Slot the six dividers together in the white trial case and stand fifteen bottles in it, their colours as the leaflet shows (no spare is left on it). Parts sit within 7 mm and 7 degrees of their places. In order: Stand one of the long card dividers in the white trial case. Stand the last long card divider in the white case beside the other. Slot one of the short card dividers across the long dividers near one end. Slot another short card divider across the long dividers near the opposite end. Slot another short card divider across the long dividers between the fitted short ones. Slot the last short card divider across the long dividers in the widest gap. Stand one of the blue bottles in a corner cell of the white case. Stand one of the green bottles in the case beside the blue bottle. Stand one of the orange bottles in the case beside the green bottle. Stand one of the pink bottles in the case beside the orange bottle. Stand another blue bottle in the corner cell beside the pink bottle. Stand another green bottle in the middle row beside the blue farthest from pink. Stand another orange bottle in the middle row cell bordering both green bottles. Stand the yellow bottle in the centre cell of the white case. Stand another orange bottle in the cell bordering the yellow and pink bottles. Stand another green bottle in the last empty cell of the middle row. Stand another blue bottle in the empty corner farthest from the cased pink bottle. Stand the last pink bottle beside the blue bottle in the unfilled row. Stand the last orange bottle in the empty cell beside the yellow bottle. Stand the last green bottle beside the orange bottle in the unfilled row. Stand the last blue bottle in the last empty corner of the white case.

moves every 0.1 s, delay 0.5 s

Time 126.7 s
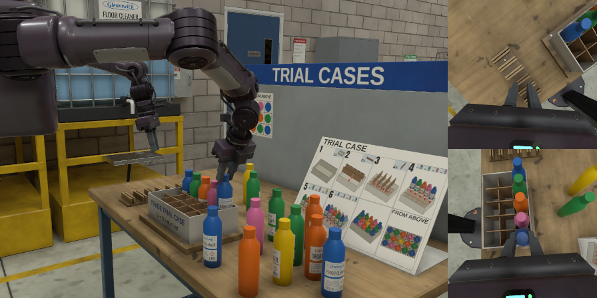C510 R499573526474589537582500557025e483481437 L437567608521598497486500401018e351477607

hold
hold
R500498498
R499487498
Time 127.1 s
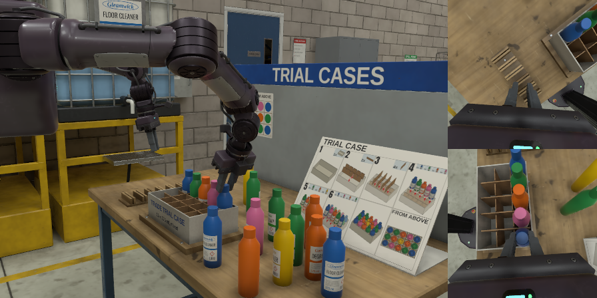C510 R499579526474589537582500557025e483485438 L437567608521598497486500401018e351477607

R501475497500502500500
R511473488500506500500
R522477477500510500500
R530486469500511500500
R533493466500510500500
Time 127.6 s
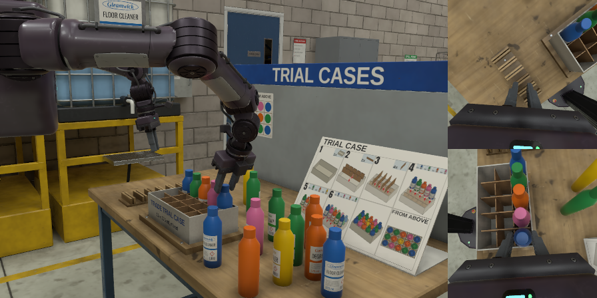C510 R499579526474589537582500557038e483485438 L437567608521598497486500401018e351477607

R534496465500510500500
R534497465500510500500
R534497465500510500500
R534496465500511500500
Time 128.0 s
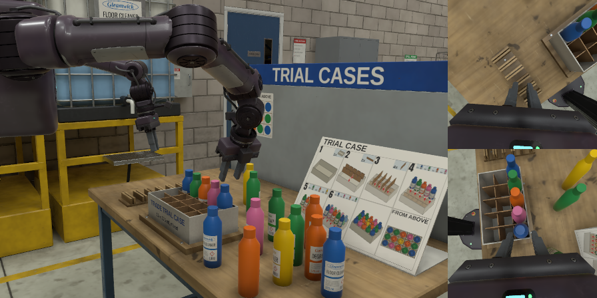C510 R506567520479589540588500547038e483479429 L437567608521598497486500401018e351477607

R534497465500511500500
R534498465500510499500
R531504468500510499500
R526510473500510500500
